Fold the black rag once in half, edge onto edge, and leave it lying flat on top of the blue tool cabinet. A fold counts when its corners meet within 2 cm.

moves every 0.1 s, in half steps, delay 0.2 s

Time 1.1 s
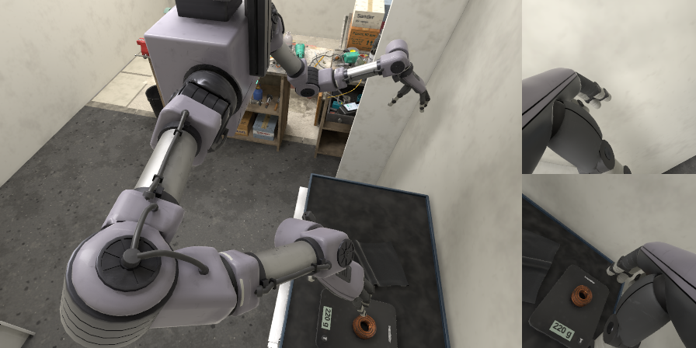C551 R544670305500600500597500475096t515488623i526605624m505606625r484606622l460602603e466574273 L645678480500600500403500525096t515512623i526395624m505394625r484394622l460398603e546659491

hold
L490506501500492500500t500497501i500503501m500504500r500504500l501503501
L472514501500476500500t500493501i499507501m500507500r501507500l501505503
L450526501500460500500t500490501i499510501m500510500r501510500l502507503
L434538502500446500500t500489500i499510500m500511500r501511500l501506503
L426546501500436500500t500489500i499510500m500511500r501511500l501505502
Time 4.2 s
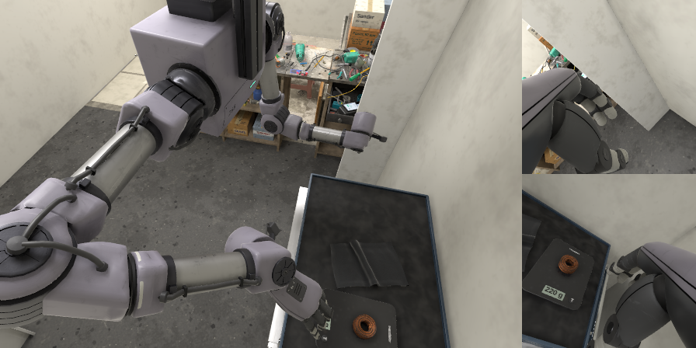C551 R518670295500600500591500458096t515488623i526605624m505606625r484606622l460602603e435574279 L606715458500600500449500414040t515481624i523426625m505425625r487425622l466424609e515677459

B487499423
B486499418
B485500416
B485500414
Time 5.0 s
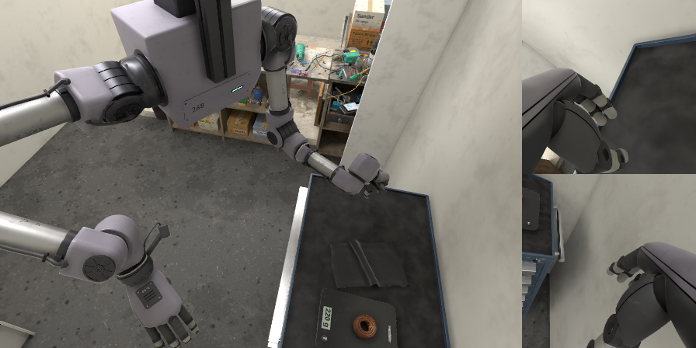C551 R450670292500600500562500422096t515488623i526605624m505606625r484606622l460602603e368574315 L601715399500600500416500445041t515481624i523426625m505425625r487425622l466424609e520677440

B486499423
B487500428
B488500433
B489499437
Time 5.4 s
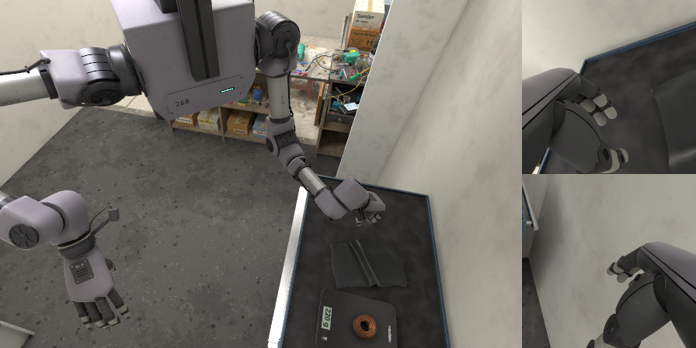C551 R415670303500600500542500409096t515488623i526605624m505606625r484606622l460602603e341574344 L588715370500600500406500467041t515481624i523426625m505425625r487425622l466424609e519677429

B491499444
B492499451
L502498500 B493500460
B494500468
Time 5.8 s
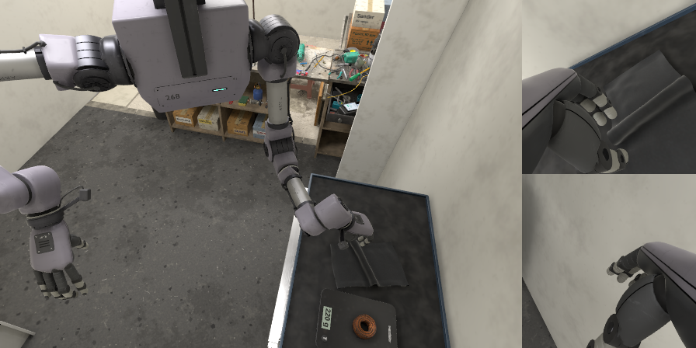C551 R391670317500600500524500403096t515488623i526605624m505606625r484606622l460602603e326574371 L573715351500600500401500485041t515481624i523426625m505425625r487425622l466424609e516677422

B496500476
B498499485
B499499493
hold
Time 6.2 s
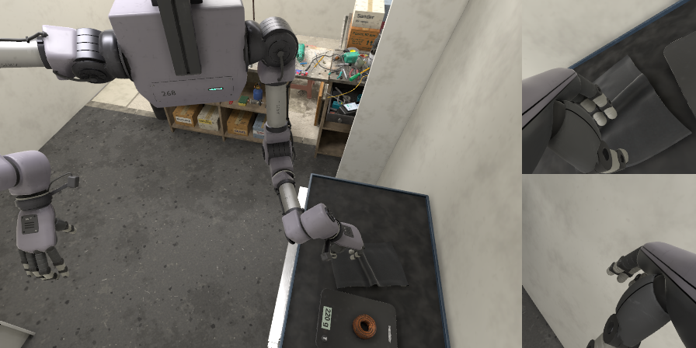C551 R380670327500600500514500401096t515488623i526605624m505606625r484606622l460602603e320574387 L564715342500600500400500495041t515481624i523426625m505425625r487425622l466424609e514677418

hold
hold
hold
L498544504500506500500
